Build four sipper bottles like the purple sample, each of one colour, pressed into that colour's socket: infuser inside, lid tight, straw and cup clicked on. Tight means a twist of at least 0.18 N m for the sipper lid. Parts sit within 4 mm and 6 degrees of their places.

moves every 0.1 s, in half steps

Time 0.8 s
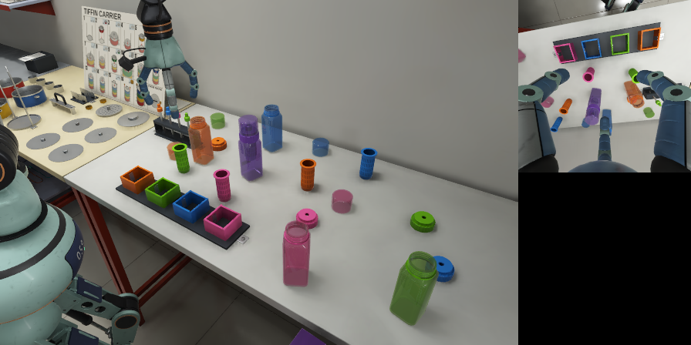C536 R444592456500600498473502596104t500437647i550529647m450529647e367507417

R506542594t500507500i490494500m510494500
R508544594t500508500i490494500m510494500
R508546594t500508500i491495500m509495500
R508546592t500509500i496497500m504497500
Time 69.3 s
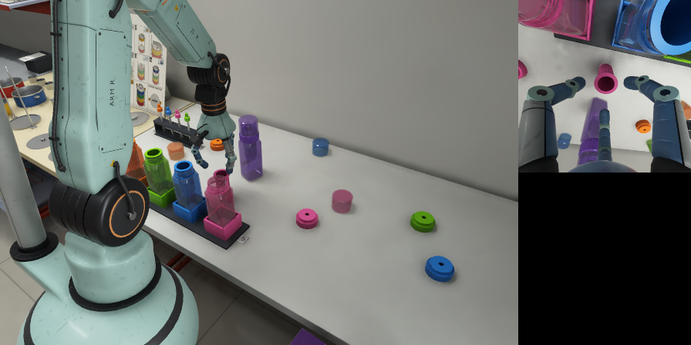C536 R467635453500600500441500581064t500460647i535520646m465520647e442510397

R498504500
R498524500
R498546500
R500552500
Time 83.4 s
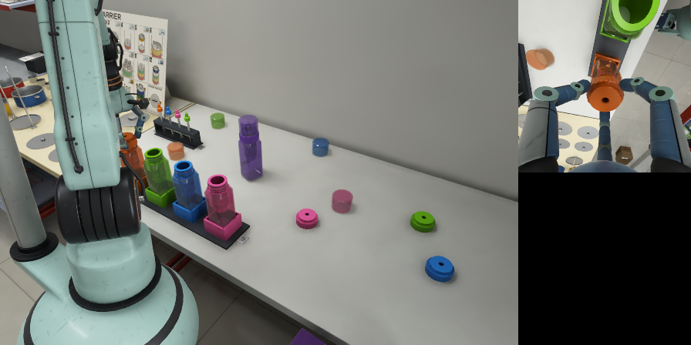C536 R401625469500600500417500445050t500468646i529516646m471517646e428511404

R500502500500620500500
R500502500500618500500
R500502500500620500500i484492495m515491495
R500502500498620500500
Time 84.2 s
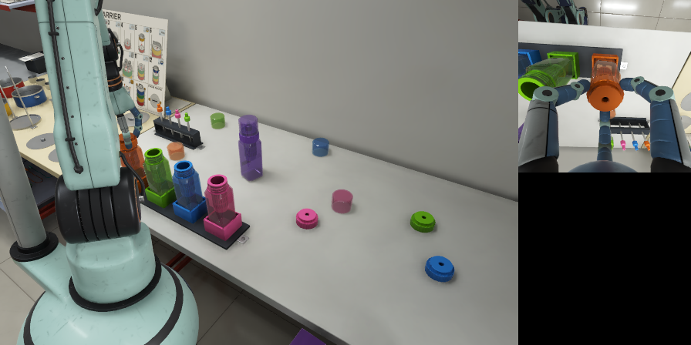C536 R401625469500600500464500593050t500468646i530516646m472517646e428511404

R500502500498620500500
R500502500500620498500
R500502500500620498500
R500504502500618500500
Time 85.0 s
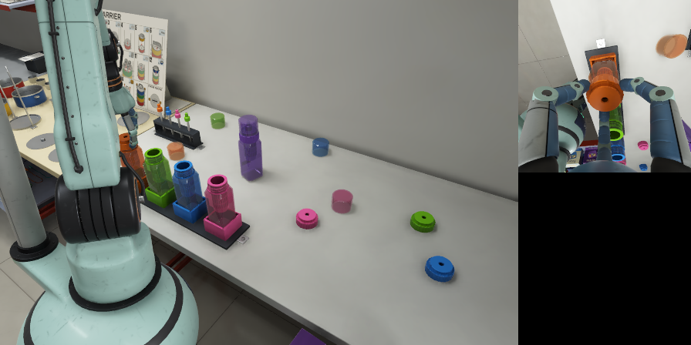C536 R401625469500600500599500514050t500468646i529516646m471516646e427511404

R500502502500620500500
R500502502500618500500
R500502500500618500500
R500502500500608500500
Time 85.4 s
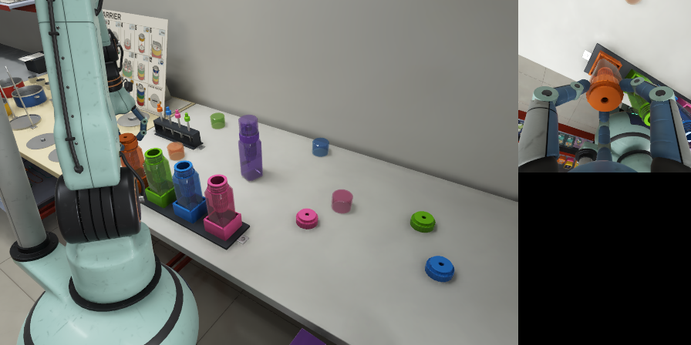C536 R400625469500600500574500433050t500468646i529516645m471516646e427511404

R500502500500570500500
R502502500500526500500
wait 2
Rt500508498i488495497m512494496
Rt500503499i496498499m504498499
Rt500499500i501500500m499500500
Rt500497500i503501500m498501500
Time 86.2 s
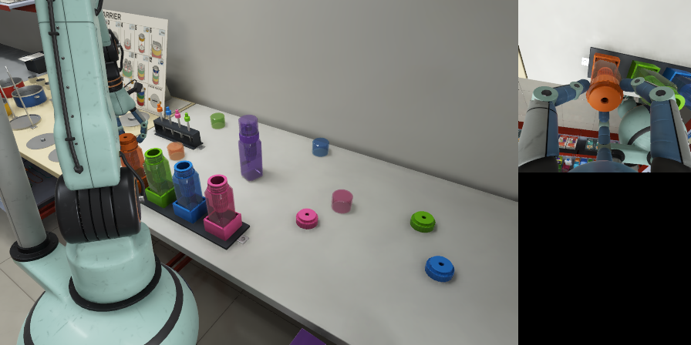C536 R401625469500600500558501419052t500467646i530517646m470516646e428511404

Rt500495500i504502500m496502500
Rt500493500i506504500m495504500
Ri504503500
Rt500497501i502502501
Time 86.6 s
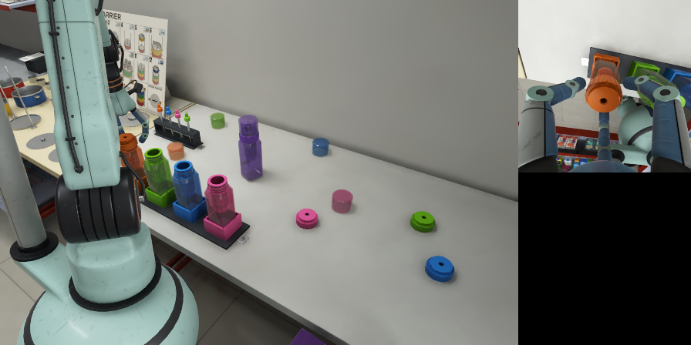C536 R401626469500600500558501419064t500460646i535520646m465520646e428511404

R498500500500492500500
R498502500500450500500
R498504500500406500500
R500502500500384500500
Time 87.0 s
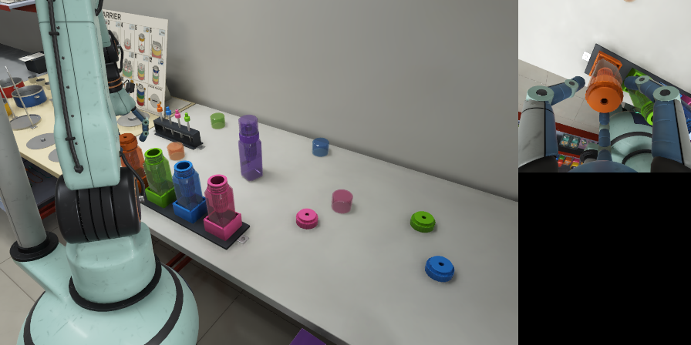C536 R400626469500600500584500446066t500459647i535521647m464520646e427511404

R500500500500382500500
R500500500500382500500
R500500500502382500500
R502500500502380500500
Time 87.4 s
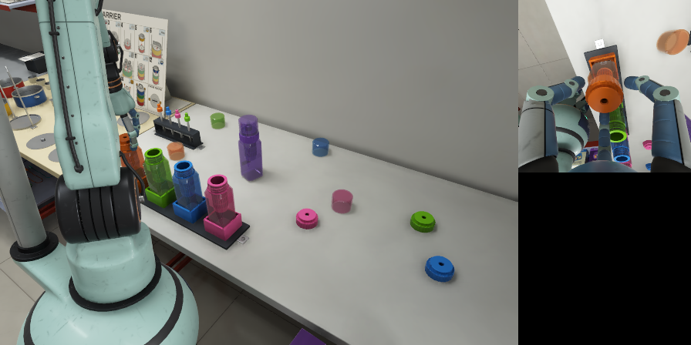C536 R400626470500600500595500532066t500459647i535521647m464520646e427511404

R502500498500382500500
R502500498500382500500
R500500500500382500500
R500500500500382500500
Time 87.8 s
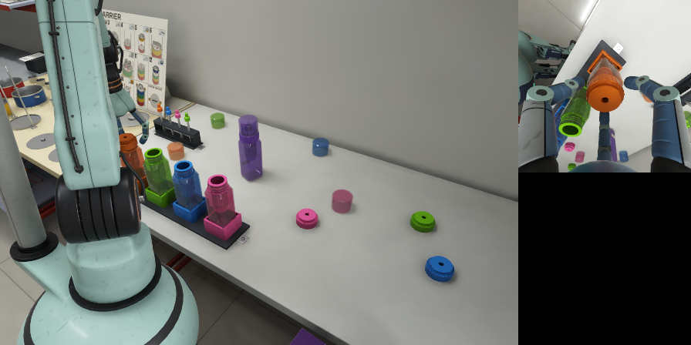C536 R401626469500600500534499594066t500459647i535521647m464520646e427511404

R500500500500384500500
R502500500500382500500
R502500502500382500500
R500500502500382500500
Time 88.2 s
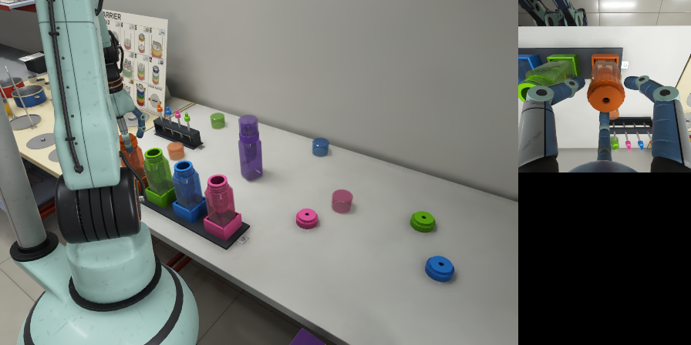C536 R401626469500600500449500586066t500459647i535521647m464520646e427511404

R500500500500380500500
R500500500500382500500
R500500500500382500500
R500502502500382500500
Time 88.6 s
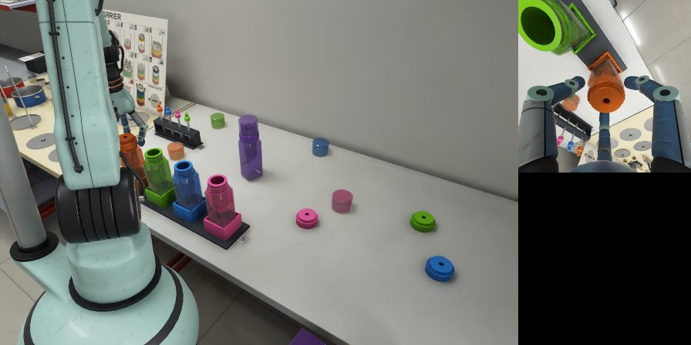C536 R401626469500600500401500513066t500459647i535521647m464520646e427511404

R498502502502382500500
R498500502502382500500
R500498500500382500500
R500500500500380500500
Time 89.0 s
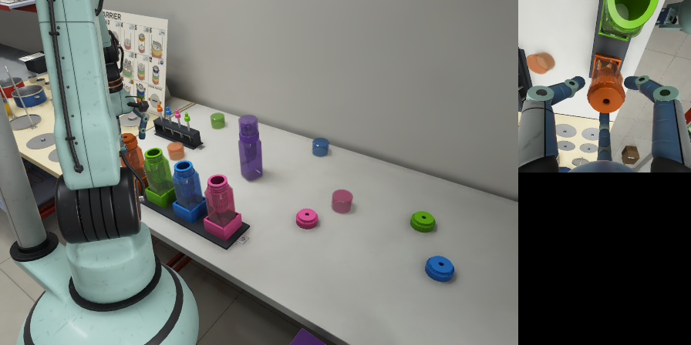C536 R401626470500600500427500431066t500459647i535521647m464520646e427512405

R498500500500380500500
R498500500500382500500
R500500500500390500500
R500500500502432500500
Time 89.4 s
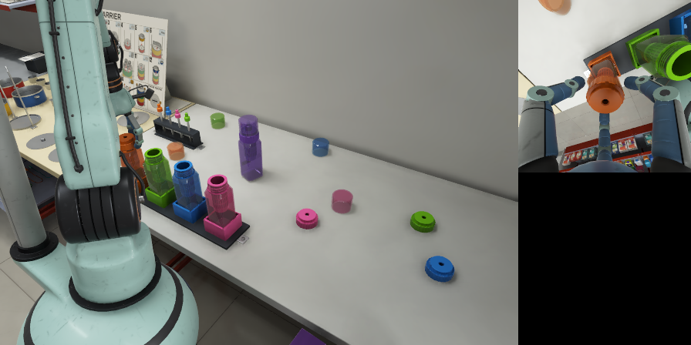C536 R401626470500600500506500400066t500459647i535521647m464520646e427512405

hold
R500500500500496502500
hold
hold
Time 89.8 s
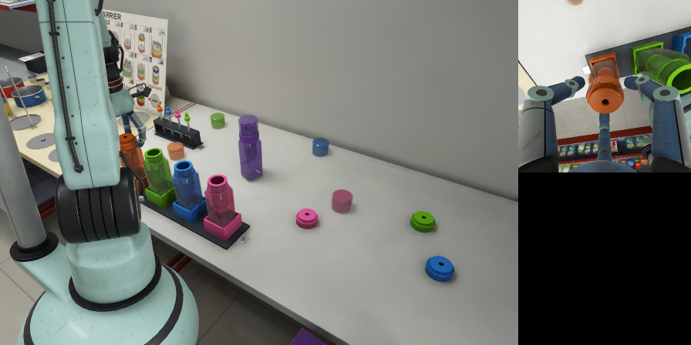C536 R401626470500600500518500402066t500459647i535521647m464520646e427512405

Rt500506500i495497500m505498501
Rt500512500i490494500m510495501
Rt500512500i490494500m510494500
Rt500503499i497498499m503498499
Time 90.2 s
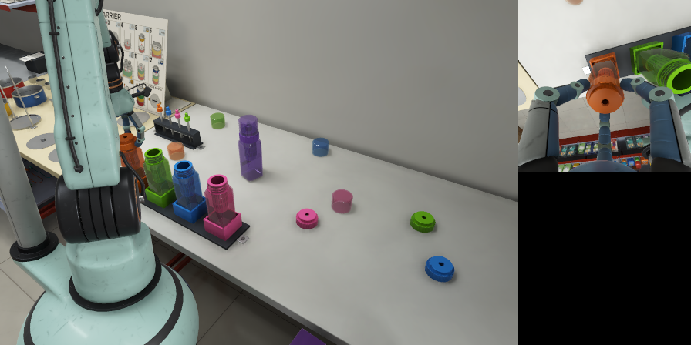C536 R401626470500600500518500402052t500467647i530517647m469518647e427512404

Rt500504498i493496497m508496497
Rt500510496i486492494m514492494
R500500500500508500500t500513496i483491494m517490494
R500500500500550500500t500512496i484491494
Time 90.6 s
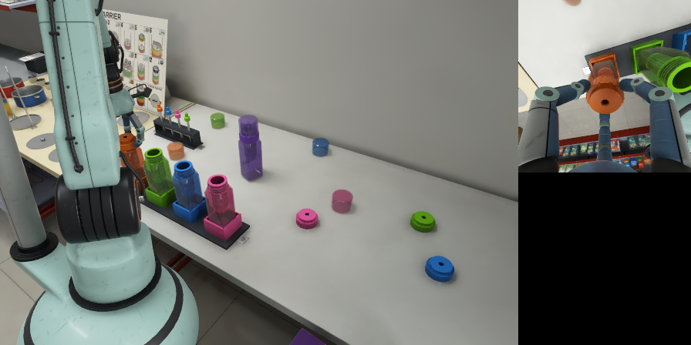C536 R401626470500600500510500401050t500468646i529517646m471517646e427512405

R502500500500594498500
R502500500498614498500
R500500500498620500500
R502500500500620500500
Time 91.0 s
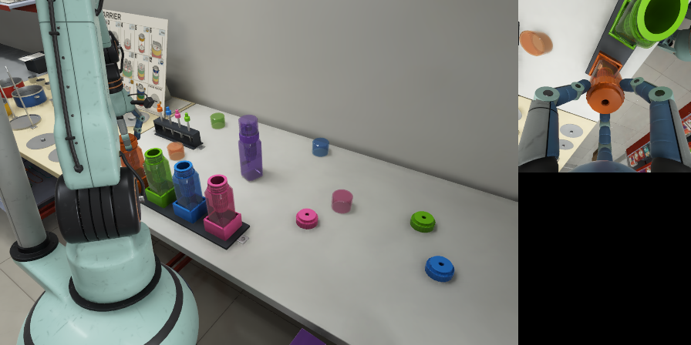C536 R401627470500600500431500427050t500468646i529516646m471518646e427512405

R502500500500618500500
R500500500500618500500
R500500500500620500500
R500500500498618500500
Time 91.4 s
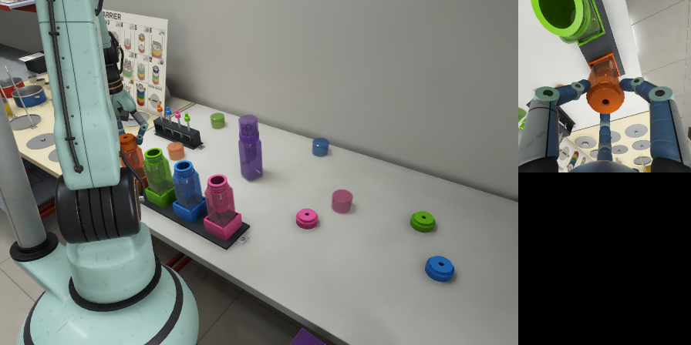C536 R401627469500600500400500507050t500468646i529516646m471518646e427511404

R500500502498618500500
R502500502500620500500
R500500500500620500500
R500500498498618500500
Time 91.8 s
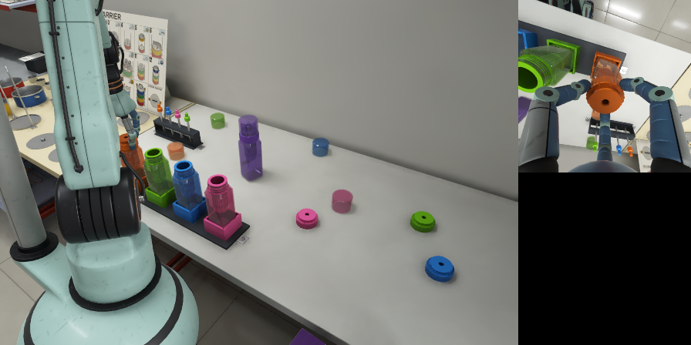C536 R401627469500600500444500583050t500468646i529516646m471517646e427512404

R500500500498618500500
R500500500500618500500i483492494m514490494
R500500500500618500500
R498500500500620500500
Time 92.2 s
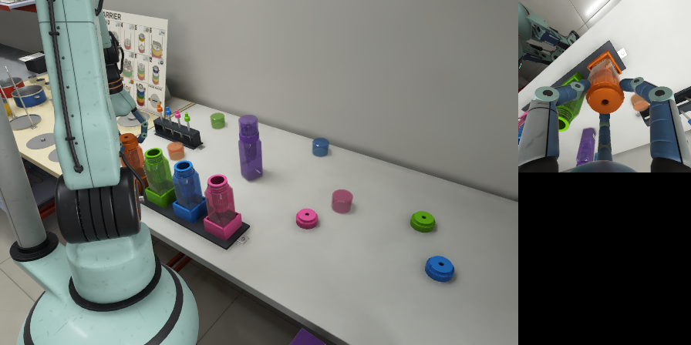C536 R401627469500600500529500596050t500468646i529516646m471517646e427511404

R498502500500618500500
R500502500500618500500
R500502500500618500500
R500502500498620500500
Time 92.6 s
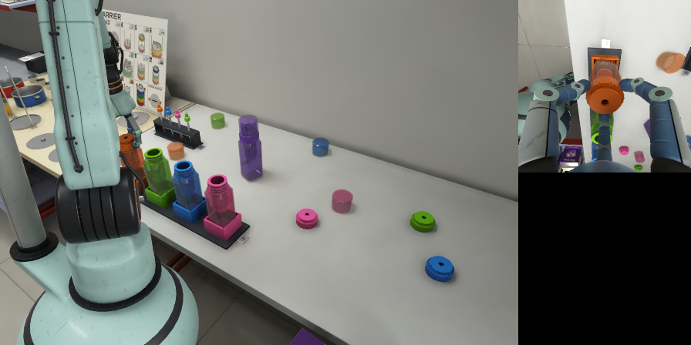C536 R400627469500600500593500537050t500468646i529517646m471517646e427512404

R500502502498618500500
R500502502500620498500
R500500500500618498500
R500502500500618500500m516492494
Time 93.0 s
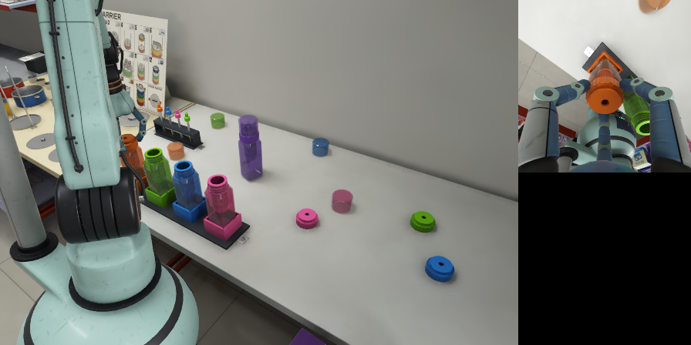C536 R400627470500600500587500450050t500468646i529517646m470517646e427512405

R500502500500610500500
R500500500500570500500
hold
hold
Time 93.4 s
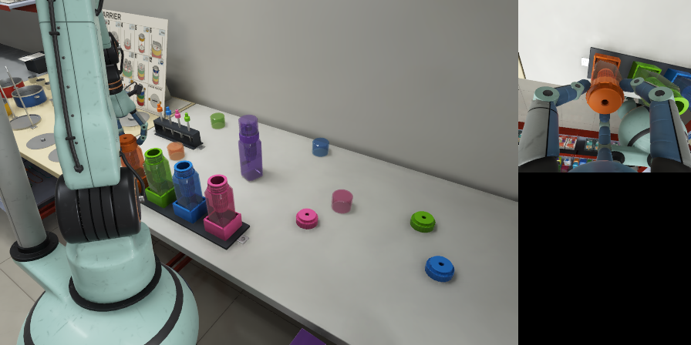C536 R400627470500600500559500419050t500468646i529517646m471517646e427512405

hold
Rt500506498i492496498m508496498
Rt500499500i499500500m501500500
Rt500498500i502501500m498501500
Rt500496500i503502500m497502500
Rt500493500i505503500m495503500
Ri505503500m495503500
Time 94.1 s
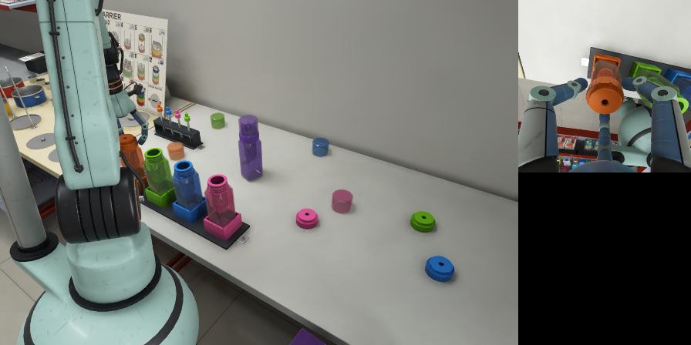C536 R400627470500600500559500419061t500462646i533519646m466520646e427512405

Rm497501500
hold
R500500500500476500500
R500500500500430500500
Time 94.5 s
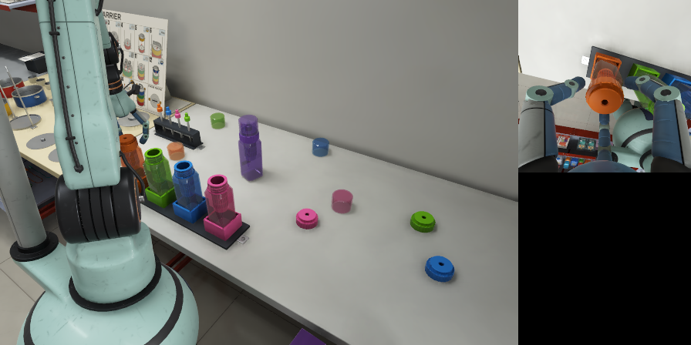C536 R400627470500600500570500429066t500460646i536521646m464520646e427512405

R500500500500398500500
R500500500500386500500
R500500498500384500500
R502500498500386500500
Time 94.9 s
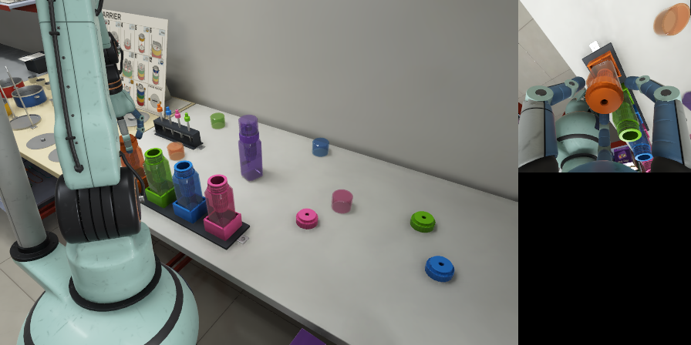C536 R400627469500600500600500506066t500460646i536521646m464520646e427512405

R502500500500386500500
R500500500500386500500
R500500500500412500500
R500500500500456502500
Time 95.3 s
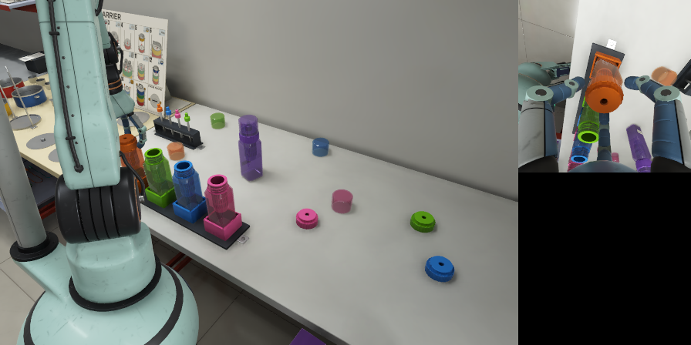C536 R401627469500600500572500570066t500460646i536521646m464520646e427512405

hold
R500500500500500500500
hold
hold
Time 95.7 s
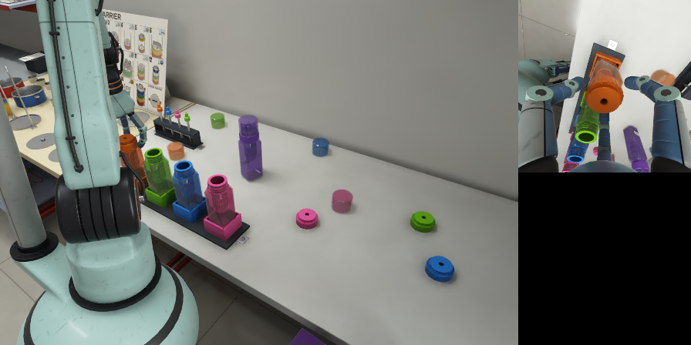C536 R400627469500600500571500571066t500460646i536521646m464520646e427512405

Rt500511500i490494500m510495500
hold
Rt500510500i490494500m510495500
Rt500501499i497498499m503498499
Rt500507497i490494496m511494496
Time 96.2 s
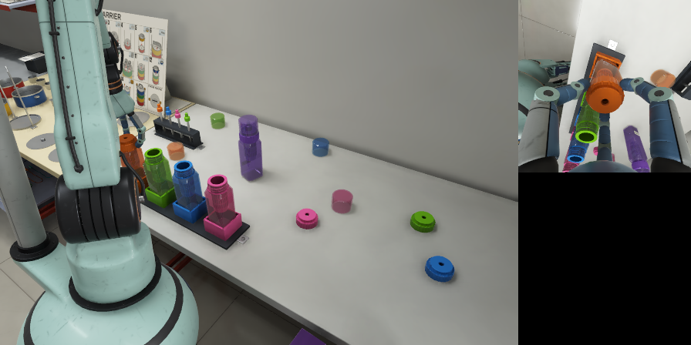C536 R400627469500600500571500571052t500466647i530517647m470517647e427512405

Rt500513495i482490492m518490492
R500500500500526500500t500514495
R500500500500572500500
R500500500500602500500
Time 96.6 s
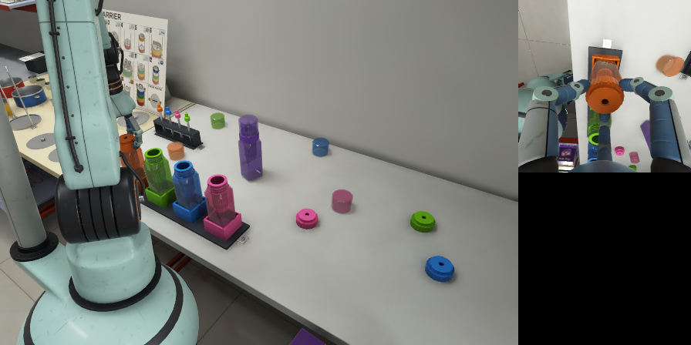C536 R400627469500600500591500542050t500468646i529516646m472516646e427512405

R500500500500612500500
R500500502500614500500
R500500502500614500500
R500500502500614500500
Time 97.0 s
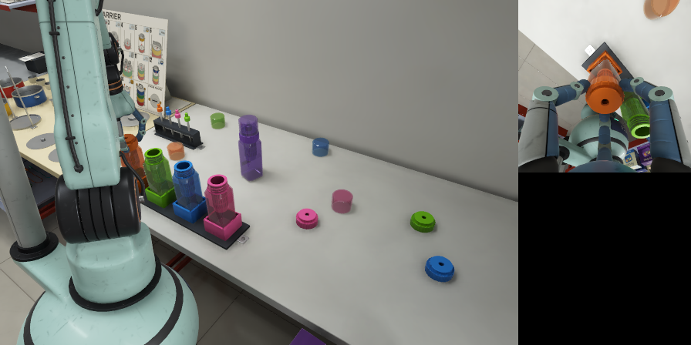C536 R400627470500600500591500459050t500468646i529516646m471516646e427512405

R500500500498616500500
R500500500498590500500
R500498502500544500500i481493493m515489494
Ri478496493m512485494
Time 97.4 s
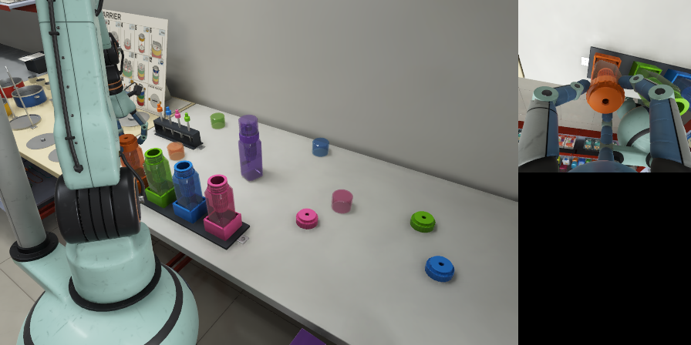C536 R400627470500600500559500420050t500468646i532513646m475520645e427512405

hold
Ri477498493m510483494
R502502500t500516495i473496491m515480492
R500508500t500517494i472496490m515479491
R500514500i472496490
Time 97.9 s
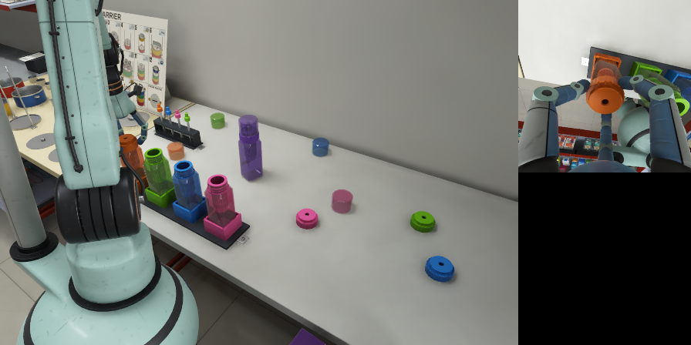C536 R400628469500600500560500420049t500468646i531513646m474519645e427512405

R502520502m516479491
R502522502i472497490
Ri477490491m520485491
hold
hold
